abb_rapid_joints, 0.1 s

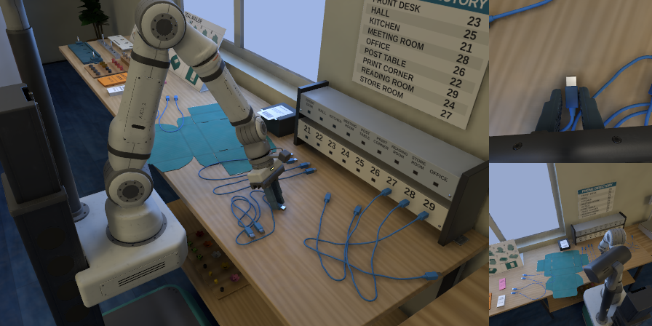R joints 12 13 138 -56 25 105, 424 -159 17, 16 -39 -91, -92 -39 1, 21. Torso joints 353. Base. Camera -147 -878 745, 45 71 -55, 84 -54 0
MoveAbsJ [12.4,12.7,138.3,-56.2,24.8,105.4], vmax, fine, tool0;
g_MoveTo 20.7;
Set_torso [352.7];
Set_base [0.0,0.0,0.0];

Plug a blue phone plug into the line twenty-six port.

MoveAbsJ [11.6,12.7,139.0,-60.8,25.1,110.5], vmax, fine, tool0;
Set_base [-0.1,0.0,0.0];
